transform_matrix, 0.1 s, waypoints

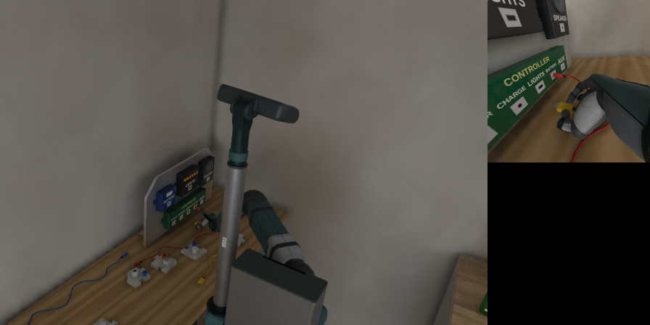R 526 635 845, -7 76 -64, 100 10 0, 6, tips 18 31 107, 20 59 109, 7 45 63. Base. Camera -1000 -302 2020, 81 40 -42, 48 -87 11
matrix: -0.064 0.995 -0.074 0.526 0.640 0.098 0.762 0.635 0.766 0.001 -0.643 0.845; gripper: 0.006; thumb: 0.018 0.031 0.107; index: 0.020 0.059 0.109; middle: 0.007 0.045 0.063
base: 0.000 0.000 0.000

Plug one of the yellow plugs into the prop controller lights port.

matrix: -0.070 0.995 -0.074 0.526 0.645 0.102 0.757 0.635 0.761 0.005 -0.649 0.852; gripper: 0.000; thumb: 0.018 0.043 0.101; index: 0.021 0.044 0.099; middle: 0.007 0.044 0.063
